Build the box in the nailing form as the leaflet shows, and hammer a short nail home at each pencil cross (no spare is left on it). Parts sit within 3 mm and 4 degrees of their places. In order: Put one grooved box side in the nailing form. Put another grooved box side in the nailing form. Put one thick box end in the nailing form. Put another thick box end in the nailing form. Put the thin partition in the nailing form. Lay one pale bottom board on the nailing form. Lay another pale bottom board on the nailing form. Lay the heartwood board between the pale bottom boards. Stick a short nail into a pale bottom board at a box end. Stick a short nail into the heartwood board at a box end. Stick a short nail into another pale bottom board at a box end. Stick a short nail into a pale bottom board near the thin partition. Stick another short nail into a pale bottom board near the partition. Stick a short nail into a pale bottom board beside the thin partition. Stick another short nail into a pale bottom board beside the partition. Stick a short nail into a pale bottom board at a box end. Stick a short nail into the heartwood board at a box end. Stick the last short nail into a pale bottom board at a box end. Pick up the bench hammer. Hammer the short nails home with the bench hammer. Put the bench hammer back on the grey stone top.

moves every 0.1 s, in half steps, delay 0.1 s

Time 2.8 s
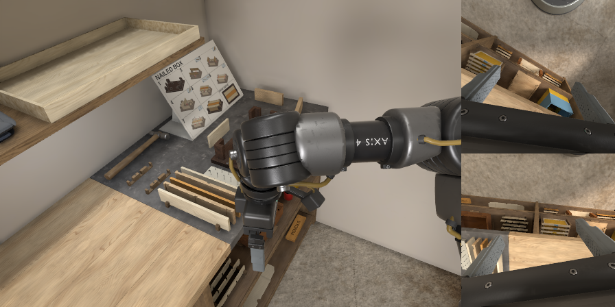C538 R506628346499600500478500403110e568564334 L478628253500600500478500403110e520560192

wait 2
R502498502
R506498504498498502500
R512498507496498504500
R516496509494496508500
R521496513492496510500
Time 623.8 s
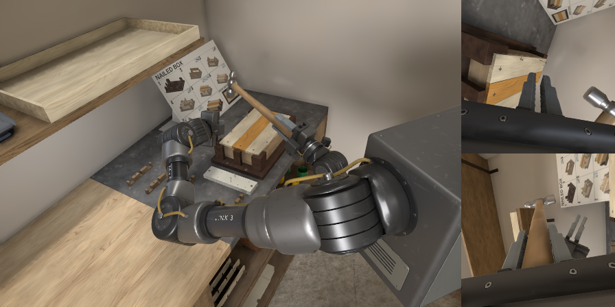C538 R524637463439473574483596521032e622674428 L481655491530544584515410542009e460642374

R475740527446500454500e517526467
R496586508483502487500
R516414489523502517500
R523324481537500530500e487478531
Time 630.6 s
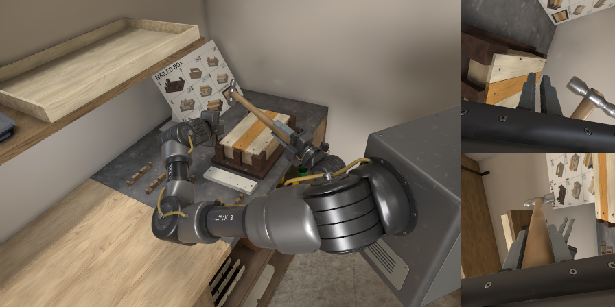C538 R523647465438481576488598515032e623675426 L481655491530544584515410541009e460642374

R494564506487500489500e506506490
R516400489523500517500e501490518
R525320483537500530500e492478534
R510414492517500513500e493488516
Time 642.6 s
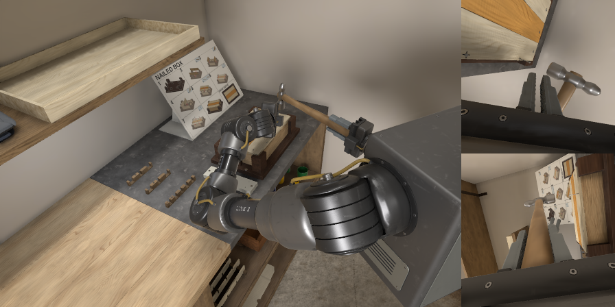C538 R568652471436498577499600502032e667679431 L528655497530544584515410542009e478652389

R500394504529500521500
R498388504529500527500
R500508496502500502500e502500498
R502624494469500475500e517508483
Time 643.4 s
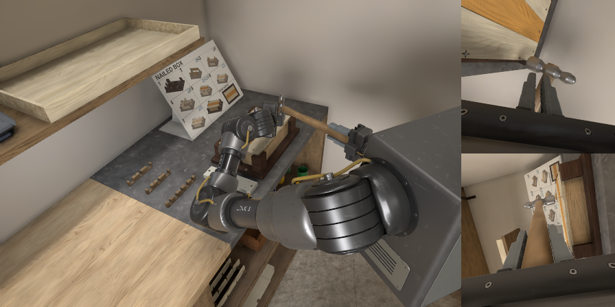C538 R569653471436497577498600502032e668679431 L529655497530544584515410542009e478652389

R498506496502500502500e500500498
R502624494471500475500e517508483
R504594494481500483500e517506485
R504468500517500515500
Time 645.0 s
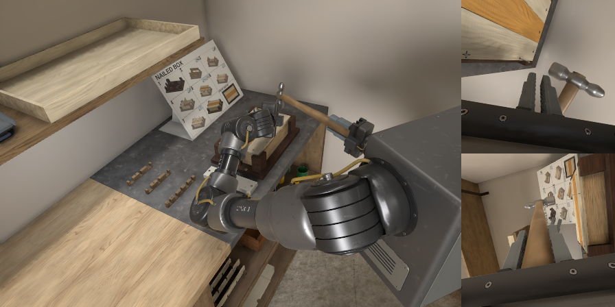C538 R568653471436497577498600502032e668679431 L529655497530544584515410542009e478652389

R500386504535500528500
R500374504539500532500e485486525
R500510498500500500500e500500502
R502640494456500466500e511510481
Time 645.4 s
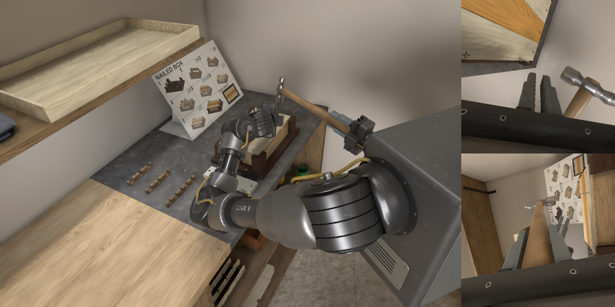C538 R568641471438479576487598516032e667678433 L528655497530544584515410542009e478652389

R505600488467500473500
R512442489515500513500
R515352487537500530500
R515326487548500540500e481486525
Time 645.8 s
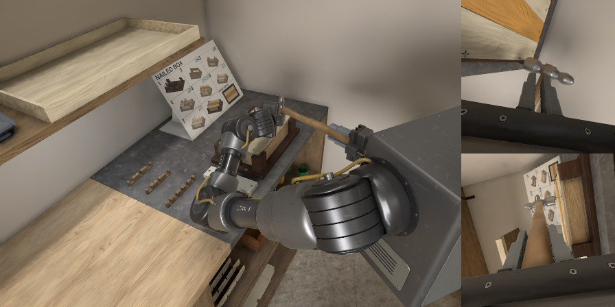C538 R569653470436497577499600502031e668679430 L529655497530544584515410542009e478652389

R511382487535500528500e487486523
hold
hold
hold
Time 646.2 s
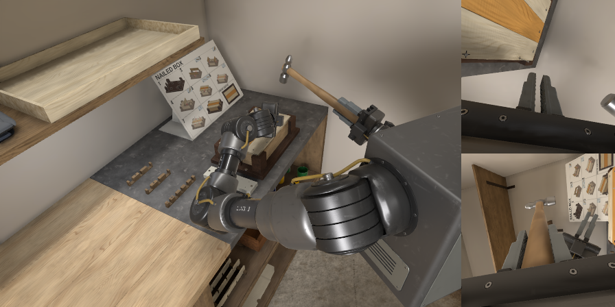C538 R571629468439471574481596523032e665677434 L529655497530544584515410542009e478652389

hold
R504496500506504506500
R504520504502506502500
R483646521469504475500e511514475
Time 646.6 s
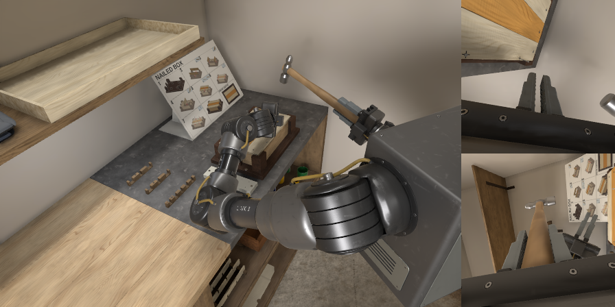C538 R572630468440470575481596523032e665678433 L529655497530544584515410542009e478652389

R465754530440500453500e519510479
R483662519463498470500e522500493
R514460499512496509500e519488513
R534344489533496525500e509482526
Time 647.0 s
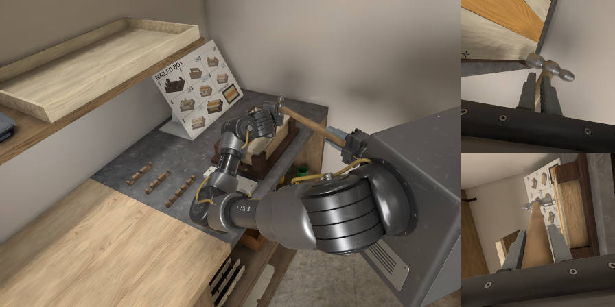C538 R568658472438496578497600503031e668679430 L529655497530544584515410542009e478652389

R531328487540496534500e507478532
R500512504504498502500e518490509
R473696521456498462500e518500495
R481654517465500470500
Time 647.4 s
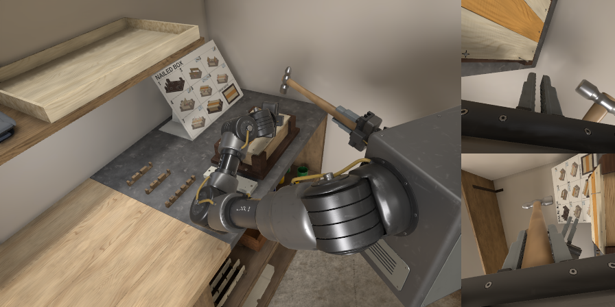C538 R572639471437479575486598516032e670676434 L529655497530544584515410541009e478652389

R508462498508500510500
R523344481533500527500e490494510
R523332479537500532500e487490517
R496514500498500496500e500498502
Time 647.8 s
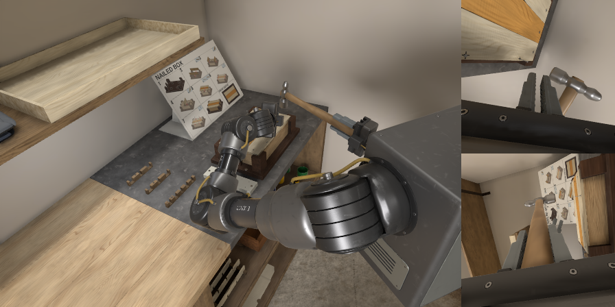C538 R572642471437483576489598513032e671677433 L529655497530544584515410542009e478652389

R471700519454500460500e512504491
R481656517465500470500
R508464498510500510500
R525346481533500527500e492498508
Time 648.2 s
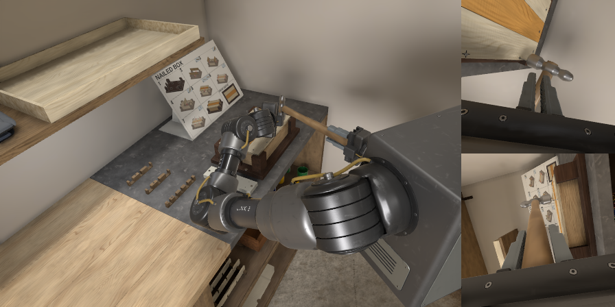C538 R569658473435497576498600502032e671677433 L529655497530544584515410542009e478652389

R523334481535500532500e485494515
R496520502494500496500e498500502
R471702521452500460500e510504492
R481660515465500468500e512506489
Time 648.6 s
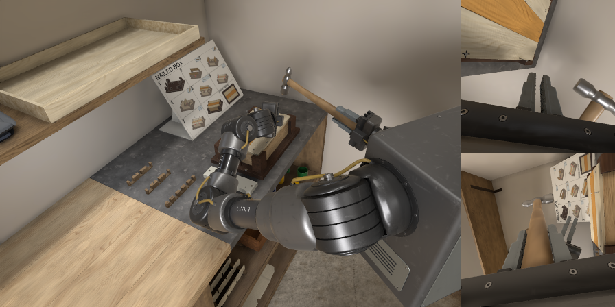C538 R571646471436488576492599509032e670676434 L529654497530544585515410541009e478652389

R508464498512502509500e502500500
R525348481533500525500e490496508
R523334481540500534500e487492515
R496516500498500498500e502500500
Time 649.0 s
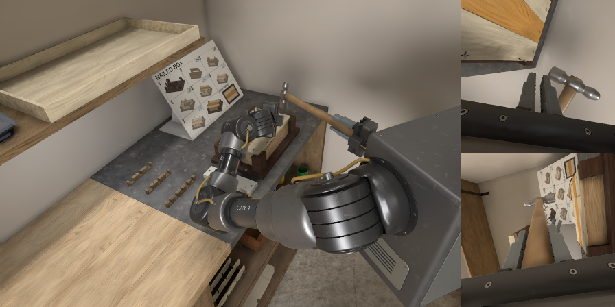C538 R572642471436483575490599513032e671677433 L529655497530544584515410542009e478652389

R471698521454500462500e510504490
R481656517465500470500e511504487
R508464498510500510500e502498500
R525348481533500529500e490496508
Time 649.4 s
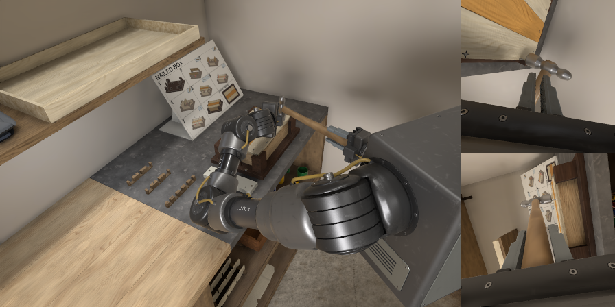C538 R569659473435498576499600502032e671677433 L529655497530544584515410542009e478652389

R523332481540500534500e487494515
R494518500502500500500e502500498
R471698519454500460500e510504492
R481662515463502468500e510506490
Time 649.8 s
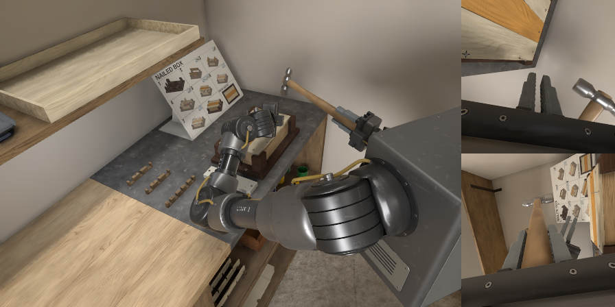C538 R570646471436487576492599510032e670676434 L529654497530544585515410541009e478652389

R508468498508502508500
R525346483533500527500
R527306479546500540500e487490519
R519364483537500532500e493490518
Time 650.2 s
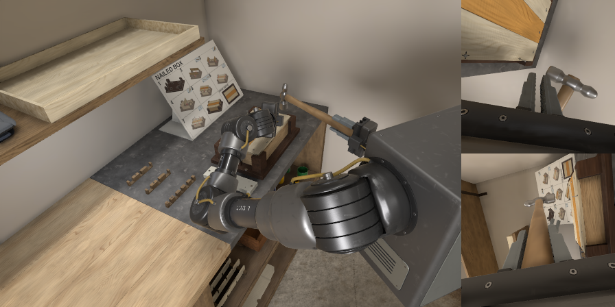C538 R572642471436484575490599512032e670677433 L529655497530544584515410542009e478652389

R510440494517500515500e494494510
Re500498502
R500496498
hold
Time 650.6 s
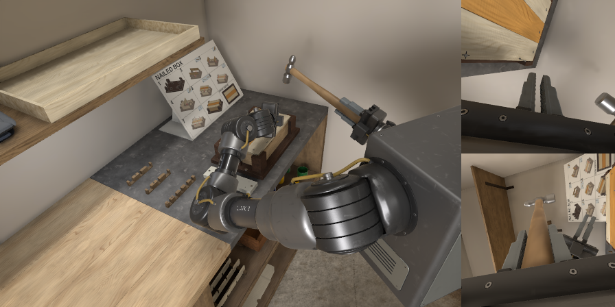C538 R573631470438471573481596522032e669676435 L529655497530544584515410542009e478652389

R498502496504498502500
R496514500506496502500
R483600513485494485500e526494501
R463738530448496456500e526498495
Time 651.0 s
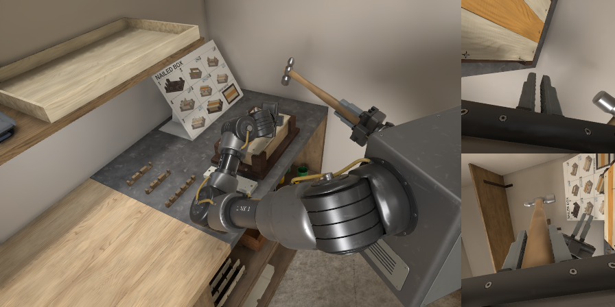C538 R573633469437471572481596522032e670675436 L529655497530544584515410542009e478652389

R469736525446502452500e510506490
R494556502490506490500e491510486
R513400479523506517500e477514487
R517320471537506530500e464510498
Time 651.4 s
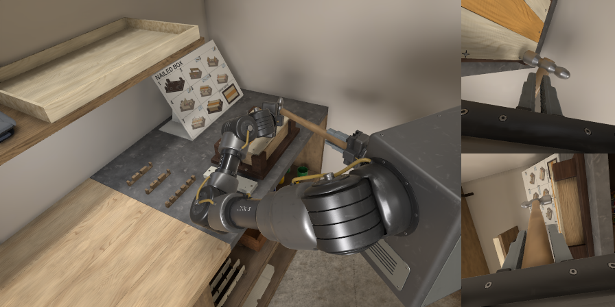C538 R569659472434494575496600505032e673676434 L529655497530544584515410542009e478652389

R505412488517504515500e472508495
R478628511467502473500e494506490
R475704523452500462500
R498562508488502491500
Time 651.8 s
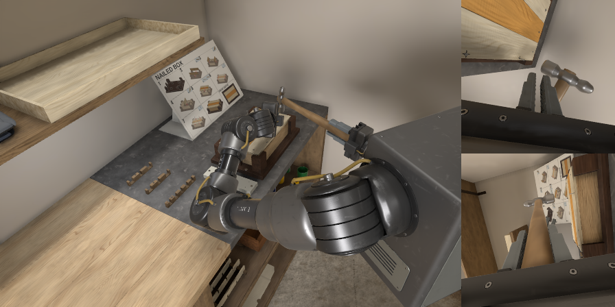C538 R567659471436499577499600501033e669677433 L529654497530544585515410541009e478652389

R519400487523502517500e496500502
R525320477537500528500e483494515
R510412490519500515500e490494510
R481628515467498473500e506500498
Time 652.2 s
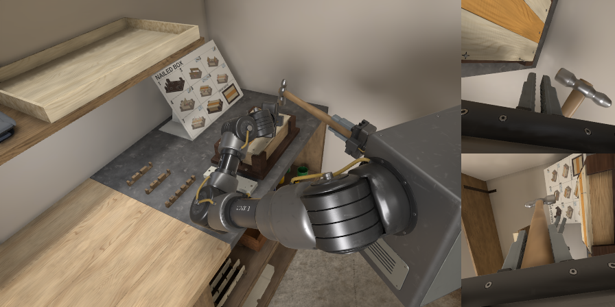C538 R570642470438478575486598518032e669677433 L529655497530544584515410542009e478652389

R477704525450500460500e512502491
R498562510488502491500e506502496
R519400487523502517500e496498502
R525318475537500530500e485496513
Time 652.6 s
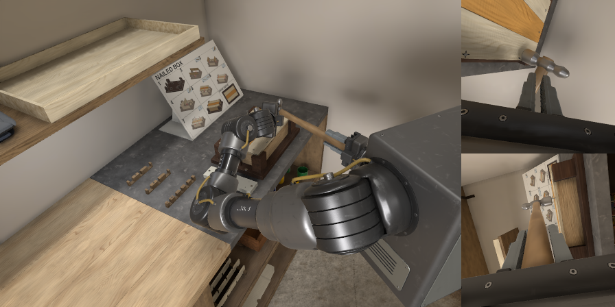C538 R568660472436493577496600506032e670678432 L529655497530544584515410542009e478652389

R512410489517500515500e490496508
R481630515467500473500e506500498
R477704525452500460500e512502491
R498560508490500490500e508502496
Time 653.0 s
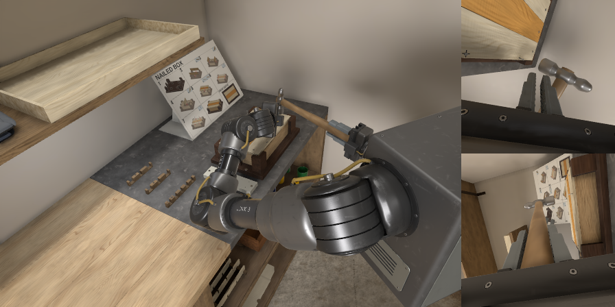C538 R567660471436499577500600501033e669677433 L529654497530544585515410541009e478652389

R519400487525500517500e498500502
R527314477539502532500e484496511
R512406489519502517500e488496507
R481630515467500475500e504500496
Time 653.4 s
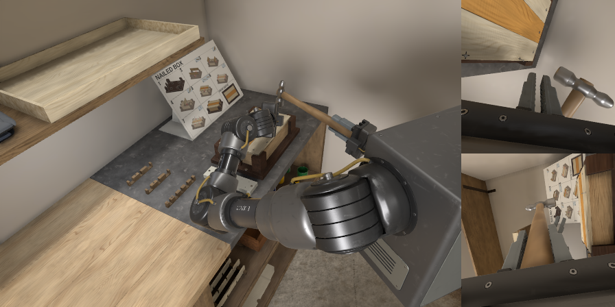C538 R570642470438478575486598517032e669677433 L529655497530544584515410542009e478652389

R475704525452500460500e512504491
R498560508488500491500e508502496
R519394487525502519500e498500502
R525314477539502530500e485494513
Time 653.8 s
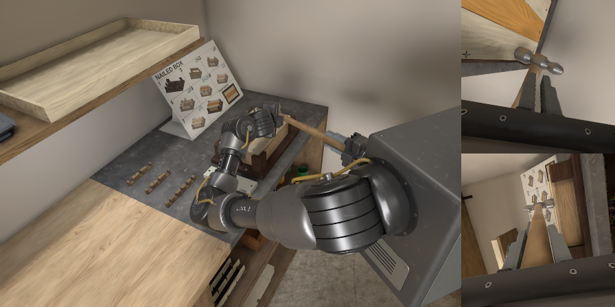C538 R567663472436497577498600502032e670677433 L529655497530544584515410542009e478652389

R512406489525502521500e492498504
R481628515473498479500e510500498
R477704525452500462500e514504493
R498564510485502489500e506502496
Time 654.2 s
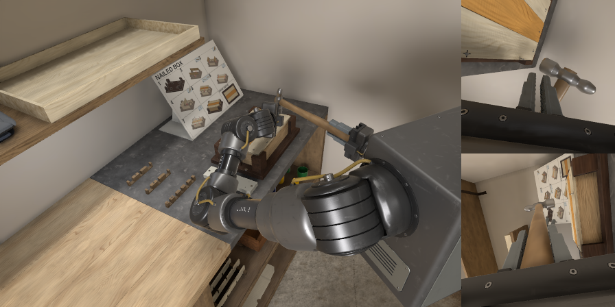C538 R567660472436499577499600501032e669677433 L529655497530544584515410541009e478652389

R517394487525502517500e496498502
R525314477539500530500e485494513
R521324475548500540500e489492515
R515402483529500525500
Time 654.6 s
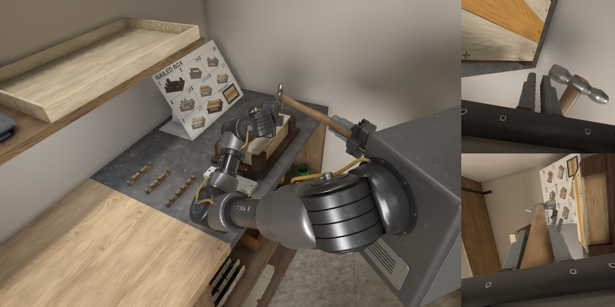C538 R570642470437480575487598516032e669677434 L528655497531544584515410542009e478652389

R506470496
hold
R500494500
hold
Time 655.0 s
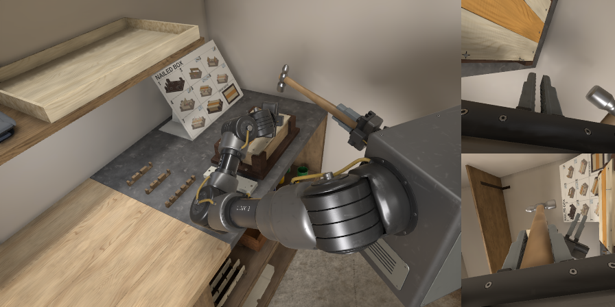C538 R571635469438473574483596521032e668676435 L529655497530544584515410542009e478652389

R506492502504508508500e487518475
R504516510496516504500e476536449
R479644523465514478500e481540439
R457754526438504453500e494524460
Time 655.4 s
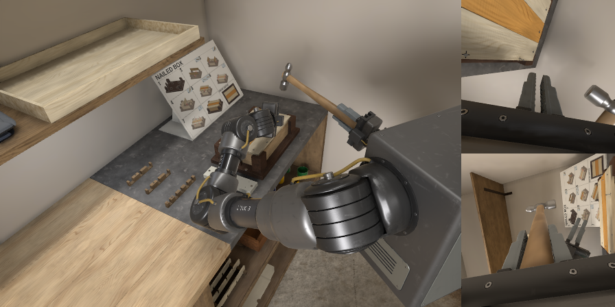C538 R572638470444475579484597519032e665679430 L529655497530544584515410542009e478652389

R475664513463500470500e507508484
R510466496512500509500e506498502
R531348483531500525500e499494512
R529338481533500527500e491492518
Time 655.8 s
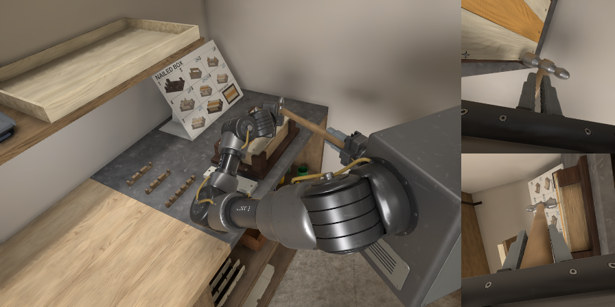C538 R568660472442493582496600505033e665682425 L529655497530544584515410542009e478652389

R492516500492500494500e496500500
R463696518452498460500e499506486
R475656515463500470500e503508486
R508466496510500510500e502500502
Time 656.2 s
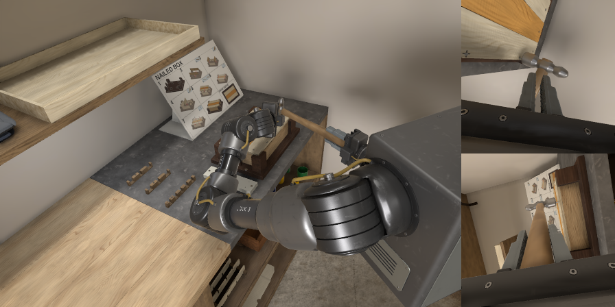C538 R566663472442499581499600500035e664682425 L529655497530544584515410541009e478652389

R531348481529500525500e495494512
R529338481533500527500e491490518
R494518500494500494500e496500500
R463700520452500460500e499508486
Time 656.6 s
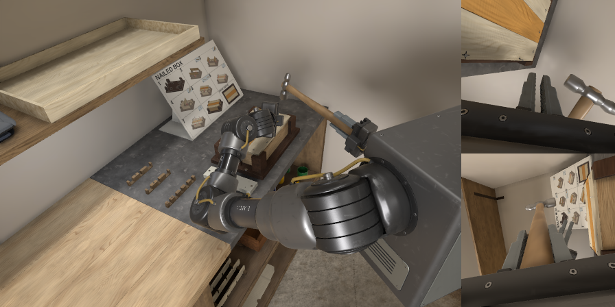C538 R571641470444478580486597517032e664682427 L529655497530544584515410541009e478652389

R473656515463500470500e501508486
R508462496510500510500e502498502
R529350481531500525500e497494512
R533314479539500532500e489490523
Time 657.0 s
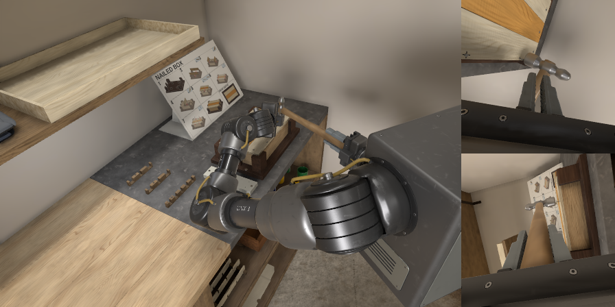C538 R568656471442491581494600507032e664682425 L529655497530544584515410542009e478652389

R523366483531500525500e491490518
R512440491517500513500e496494510
R502490498
hold
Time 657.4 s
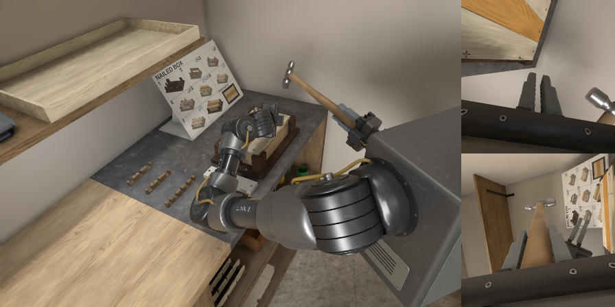C538 R572635469445472579482596522032e663681428 L529655497530544584515410542009e478652389

hold
hold
hold
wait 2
R500498500506498502500
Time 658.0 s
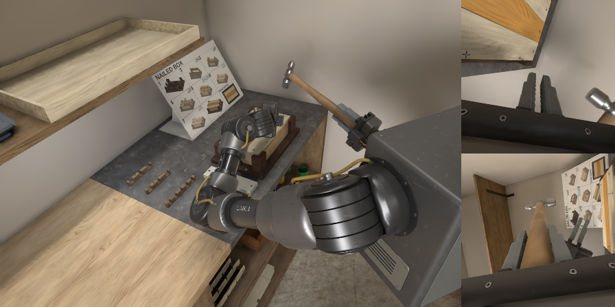C538 R572635469445472578482596522032e663681428 L529655497530544584515410542009e478652389

R498524504500494496500
R477650521467494471500e528498497
R463756530442498453500e515506485
R475666515465502470500e499510482
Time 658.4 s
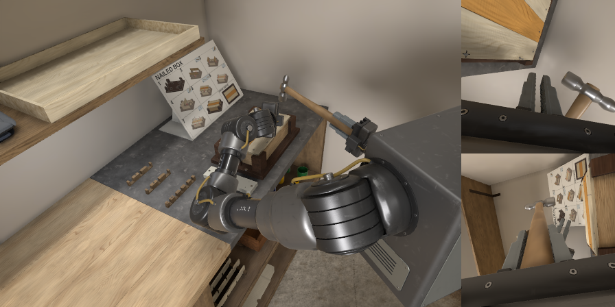C538 R569652471440490579493599508032e666680429 L529655497530544584515410541009e478652389

R504464492512504509500e492504492
R521346479531504523500e480498505
R523338479531504527500e476496511
R494514500494502496500e488504497
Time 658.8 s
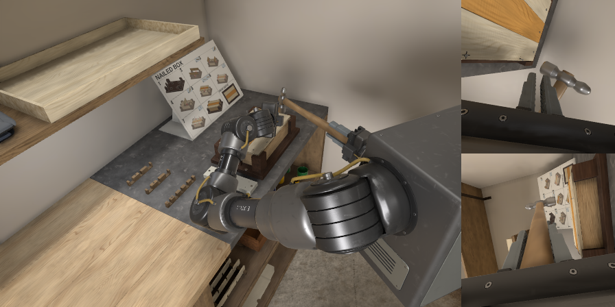C538 R569648470442482580490598515032e666681427 L529655497530544584515410542009e478652389

R469696517450500462500e499510484
R477658515463500470500
R508462498510500510500
R525348483531500523500e495492514
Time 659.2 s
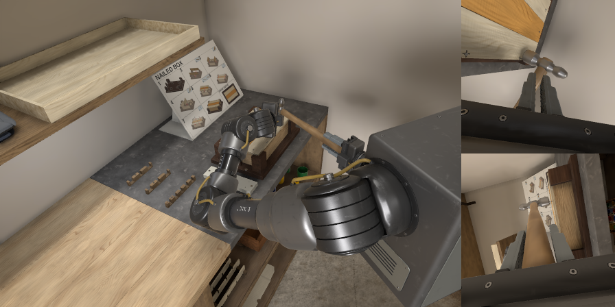C538 R566663471442495581497600504033e664682426 L529655497530544584515410541009e478652389

R525338481533500527500e489490521
R494518500492500494500e496498502
R469698519450500462500e501508486
R479656515463500470500
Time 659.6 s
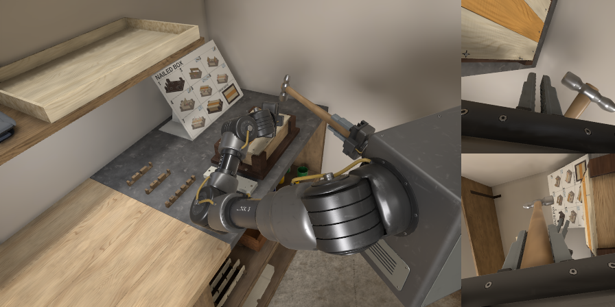C538 R568652470442488580493599509032e663681428 L529654497530544585515410541009e478652389

R508464498510500510500
R527348481529500523500e495494512
R525340481533500527500e487490519
R496516500494500494500e494498502
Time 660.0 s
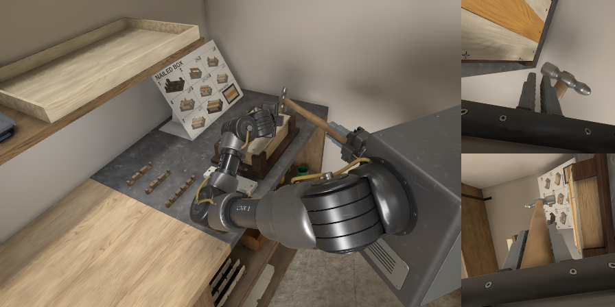C538 R569648470442482580489598514032e664682426 L529655497530544584515410542009e478652389

R469698519450500462500e501506488
R479658517461500470500e503508486
R508464498510500510500
R525348481531500523500
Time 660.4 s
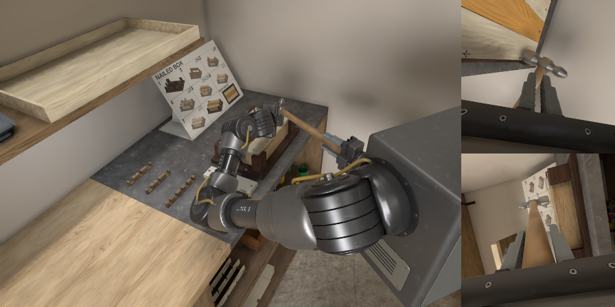C538 R566663471441495581497600504033e664682426 L529655497530544584515410542009e478652389

R525340481533500525500e490504492
R496516500492500494500e497510478
R469700519450500460500e503512474
R479656515463500472500
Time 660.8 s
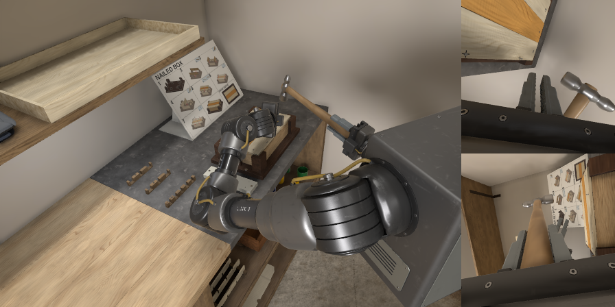C538 R567652470442488580492599510032e663683425 L529654497530544585515410541009e478652389

R506468498510502510500
R527352483531500525500e495494512
R531314479541500530500e487488525
R521364483533500525500e491488522
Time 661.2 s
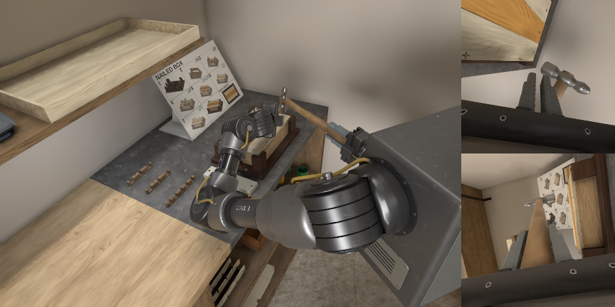C538 R568648469443482580489598514032e664684423 L529655497530544584515410542009e478652389

R510442492e494494508
R502492498504500504500
hold
R500496498
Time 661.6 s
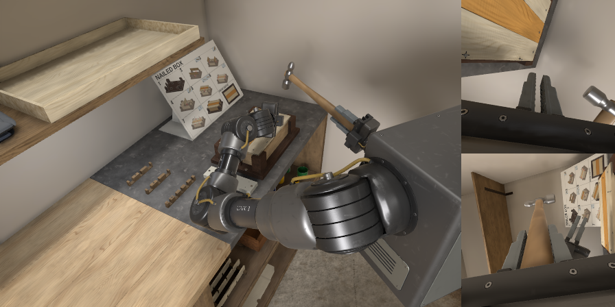C538 R570636468444472578483596522032e662682425 L529655497530544584515410542009e478652389

R502494498506498504500
R504496498508494502500
R494578508487492487500
R471724523448494458500e530502493
